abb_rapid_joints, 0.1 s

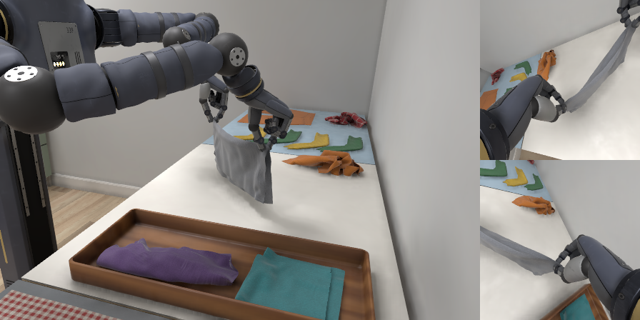R joints 70 25 -63 79 70 -64 3, 639 -35 173, -2 8 -100, 70 71 4, 0, tips 16 40 122, 16 56 124, 7 45 63, -10 43 56, -22 42 51. L joints 95 47 -100 133 54 -91 115, 451 153 174, 0 -12 -99, -91 -41 5, 0, tips 17 -41 123, 16 -55 124, 7 -45 63, -10 -43 56, -22 -42 51. Torso joints 654. Base. Camera 780 -745 401, -25 91 -34, 96 28 4
T_ROB_R: MoveAbsJ [70.1,24.6,-63.4,78.9,70.3,-63.9,3.4], vmax, fine, tool0;
T_ROB_R: g_MoveTo 0.0;
T_ROB_R: Set_thumb [16.5,40.5,122.3];
T_ROB_R: Set_index [16.5,56.2,123.6];
T_ROB_R: Set_middle [6.7,44.9,62.8];
T_ROB_R: Set_ring [-10.0,43.1,55.8];
T_ROB_R: Set_little [-22.0,42.0,50.7];
T_ROB_L: MoveAbsJ [94.7,46.9,-100.3,133.4,53.6,-90.7,114.5], vmax, fine, tool0;
T_ROB_L: g_MoveTo 0.0;
T_ROB_L: Set_thumb [16.5,-41.0,122.9];
T_ROB_L: Set_index [16.5,-55.2,123.8];
T_ROB_L: Set_middle [6.8,-44.5,62.5];
T_ROB_L: Set_ring [-9.8,-43.2,56.1];
T_ROB_L: Set_little [-21.7,-41.7,51.1];
Set_torso [654.3];
Set_base [0.0,0.0,0.0];

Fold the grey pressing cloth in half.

T_ROB_R: Set_thumb [16.3,51.1,118.3];
T_ROB_R: Set_index [18.3,45.2,119.4];
T_ROB_R: Set_middle [6.7,44.9,62.7];
T_ROB_R: Set_ring [-10.1,43.4,55.6];
T_ROB_R: Set_little [-21.4,41.3,51.2];
T_ROB_L: Set_thumb [16.7,-53.1,118.0];
T_ROB_L: Set_index [18.6,-43.3,118.9];
T_ROB_L: Set_middle [6.8,-44.6,63.0];
T_ROB_L: Set_ring [-9.9,-43.4,56.0];
T_ROB_L: Set_little [-21.3,-41.7,51.0];
